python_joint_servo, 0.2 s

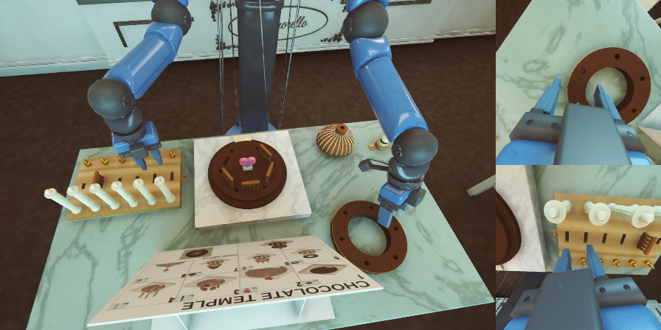R joints 9 12 86 0 -98 -32, 506 -280 92, 0 0 -100, 40 -92 -1, 32. L joints 13 22 59 -10 -64 30, 605 371 39, 26 22 -94, 64 -77 0, 66. Torso joints 832. Base. Camera 846 -6 635, -53 -2 -85, -4 100 1
right.servo_j([0.153, 0.209, 1.498, 0.005, -1.710, -0.563])
right.gripper.move(0.032)
left.servo_j([0.225, 0.382, 1.037, -0.174, -1.112, 0.522])
left.gripper.move(0.066)
torso.move(0.832)
base.move(0.000, 0.000, 0.000)

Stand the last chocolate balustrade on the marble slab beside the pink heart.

right.servo_j([0.259, 0.261, 1.413, -0.007, -1.673, -0.600])
left.servo_j([0.225, 0.383, 1.035, -0.175, -1.111, 0.522])
